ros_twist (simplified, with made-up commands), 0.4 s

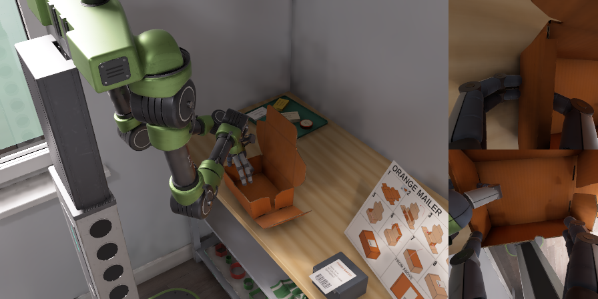R 423 55 110, 4 -21 -98, -11 -97 20, 126, tips 0 -78 144, 12 73 147, -12 74 147. L 516 121 12, 29 -31 -90, -16 -95 27, 7, tips 0 14 128, 12 -10 130, -12 -10 130. Base. Camera -288 -1188 1296, 37 70 -60, 86 -51 -6

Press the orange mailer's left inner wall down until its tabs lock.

right_twist: {linear: {x: 0.001, y: -0.001, z: -0.003}, angular: {x: 0.00, y: 0.00, z: 0.00}}
right_gripper: {position: 0.124}
right_thumb: {thumb_x: 0.000, thumb_y: 0.009, thumb_z: 0.003}
right_index: {index_x: 0.000, index_y: 0.000, index_z: 0.000}
right_middle: {middle_x: 0.000, middle_y: 0.000, middle_z: 0.000}
left_twist: {linear: {x: 0.000, y: 0.000, z: 0.000}, angular: {x: 0.00, y: 0.00, z: 0.00}}
left_gripper: {position: 0.003}
left_thumb: {thumb_x: 0.000, thumb_y: 0.000, thumb_z: 0.000}
left_index: {index_x: 0.000, index_y: 0.000, index_z: 0.000}
left_middle: {middle_x: 0.000, middle_y: 0.000, middle_z: 0.000}
cmd_vel: {linear: {x: 0.000, y: 0.000}, angular: {z: 0.000}}
